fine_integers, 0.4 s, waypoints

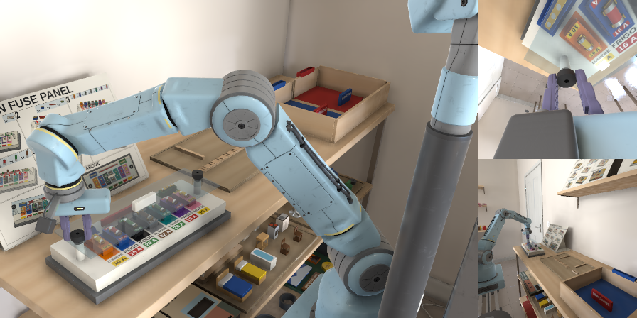R 514 338 109, 0 0 -100, -69 -73 0, 26. Base. Camera -158 765 677, 50 -73 -47, -81 -59 5
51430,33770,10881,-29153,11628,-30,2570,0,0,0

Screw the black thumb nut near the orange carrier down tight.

51707,32732,10776,-21020,23275,-10,0,2,7,1
